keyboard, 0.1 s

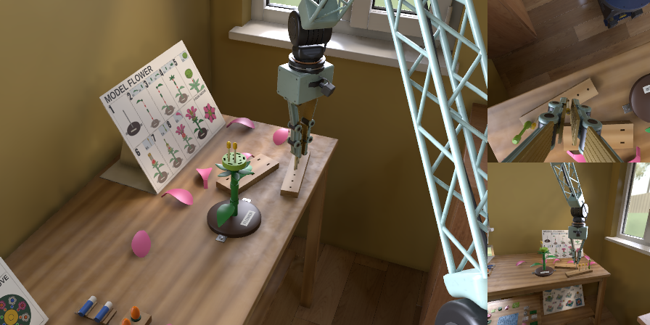R 160 824 1275, 0 100 0, -80 0 -61, 8. Base. Camera 943, 1 57 82, 100 -1 0

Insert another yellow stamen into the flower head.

> a10 r13 s10 q7 x8
